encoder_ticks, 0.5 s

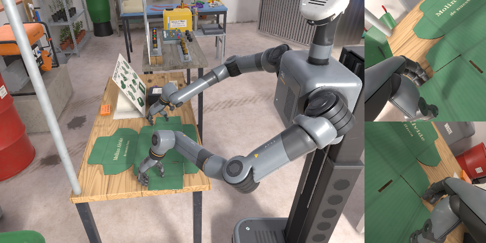R joints 41 58 -61 74 45 -47 28, 657 -411 826, -12 -28 -95, 98 8 -15, 73, tips 17 2 124, 28 91 125, 6 92 125, -17 92 121. L joints 50 22 -62 73 34 -71 64, 631 29 824, -25 -3 -97, -97 -7 25, 53, tips 17 -12 123, 27 -82 124, 6 -81 125, -16 -81 121. Torso joints 702. Base. Camera 451 849 1655, 5 -83 -55, -100 -4 -3
2520,2708,1355,2893,2560,1512,2368,73,17,2,124,28,91,125,6,92,125,-17,92,121,2611,2301,1344,2879,2439,1244,2776,53,17,-12,123,27,-82,124,6,-81,125,-16,-81,121,702,0,0,2048

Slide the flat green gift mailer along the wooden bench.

2515,2689,1348,2964,2525,1499,2363,73,17,2,124,28,91,125,6,92,125,-17,91,121,2484,2430,1380,3106,2380,1162,2878,53,17,-12,123,27,-81,125,6,-81,125,-16,-81,121,702,0,0,2048
